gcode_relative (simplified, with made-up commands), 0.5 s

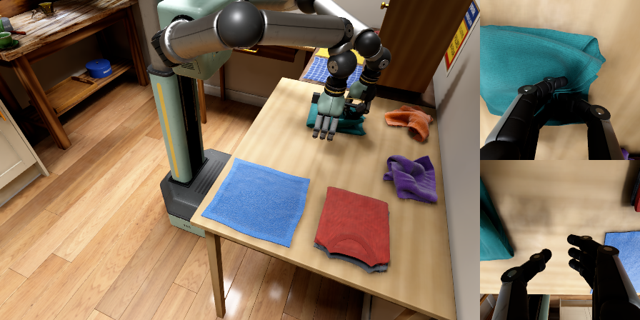R 580 -197 909, -1 0 -100, 9 -100 0, 26, tips 0 -23 145, 23 20 147, 0 21 147, -23 21 147. L 655 36 841, -11 -1 -99, 99 9 -11, 1, tips 0 8 142, 23 2 143, 0 -11 149, -23 3 143. Base. Camera 616 -996 1508, -27 66 -70, 92 39 1

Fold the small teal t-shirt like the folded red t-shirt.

T2 G91 G1 X7.7 Y0.3 Z0.2 A0.0 B0.0 C0.0 S36.9
T2 M100 (thumb) 0.0 11.6 2.3
T2 M100 (index) 0.0 -10.9 0.1
T2 M100 (middle) 0.0 -10.1 -0.5
T2 M100 (ring) 0.0 -17.2 1.8
